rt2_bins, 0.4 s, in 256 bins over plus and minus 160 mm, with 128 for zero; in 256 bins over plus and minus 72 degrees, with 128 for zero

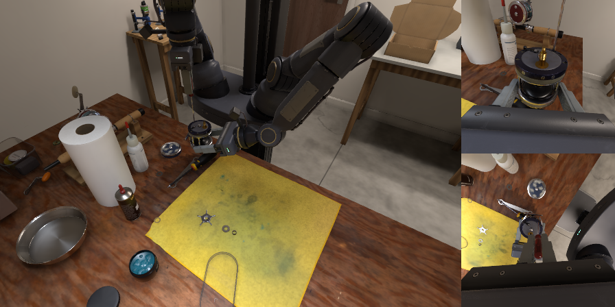R 406 63 244, 0 1 -100, -84 -54 -1, 11. L 412 99 72, 30 -89 -34, -95 -32 -1, 69. Base. Camera 863 514 594, -60 -41 -69, -56 83 0

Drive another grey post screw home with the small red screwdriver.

0 126 128 128 128 128 36 255 128 128 128 128 128 128 117 128 128 128
